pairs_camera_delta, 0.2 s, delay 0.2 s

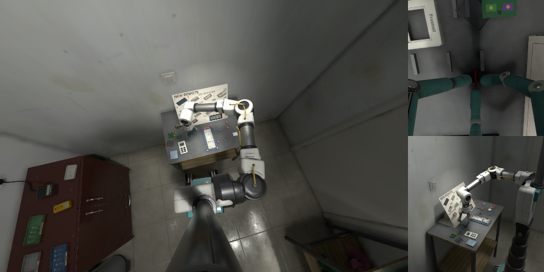R -115 -16 1135, 0 36 93, 33 -88 34, 15, tips 0 -14 200, 12 7 199, -12 6 199. Base. Camera 1073, 0 -36 -93

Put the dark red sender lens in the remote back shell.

position x=+0 y=+2 z=+3 grip=-3 thumb thumb_x=+0 thumb_y=+3 thumb_z=+0 index index_x=-3 index_y=-2 index_z=+0 middle middle_x=+2 middle_y=-1 middle_z=+0 | base forward=+0 left=+0 turn_left=+0.0
